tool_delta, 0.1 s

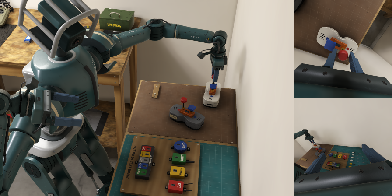R -199 701 850, 94 29 19, 22 -8 -97, 110. L 337 1047 1531, 0 100 0, -1 0 100, 38. Base. Camera 1162, 1 61 79, 100 -1 0

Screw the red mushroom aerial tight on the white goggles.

R500500500 L500500497500500475500 B500500500
